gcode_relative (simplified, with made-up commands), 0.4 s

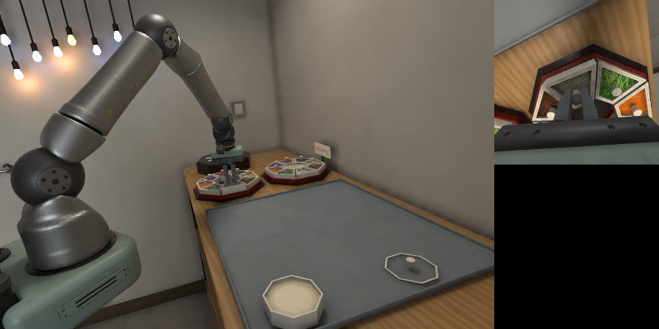R 604 8 887, 7 5 -100, -50 86 1, 14. Camera -183 -610 1208, 80 54 -26, 53 -84 -12

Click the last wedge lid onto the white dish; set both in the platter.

G91 G1 X-0.4 Y0.0 Z-10.9 A0.0 B0.0 C0.0 S0.3
